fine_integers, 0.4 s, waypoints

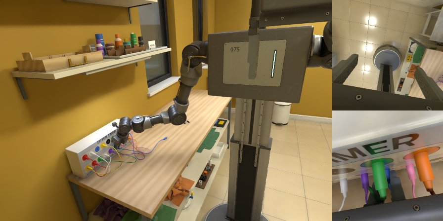R 238 -748 64, 2 -52 -86, -100 -4 0, 12. L 575 129 641, 0 0 -100, 0 -100 0, 110. Base. Camera 942 117 717, -78 -51 -38, -52 85 -8
23773,-74826,6362,19590,-18766,5411,1163,57453,12933,64121,31402,-4,-6,11000,0,0,0

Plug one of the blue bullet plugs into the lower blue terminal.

23792,-74506,6415,19522,-18720,5586,0,57410,12714,64159,31417,-5,-8,11000,5,0,-10
